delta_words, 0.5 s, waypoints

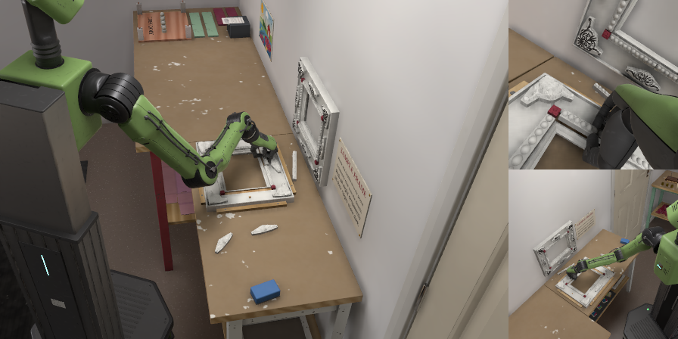R 76 1153 1445, -2 100 9, 98 0 19, 3, tips 18 34 106, 18 59 108, 6 45 62, -10 43 56. Base. Camera 1171, 2 64 77, 100 -3 0

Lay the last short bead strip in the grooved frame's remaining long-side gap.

R left 3 down 3 tipaway 0 close 3t501505497i501494498m500500500r500499500 B500500500
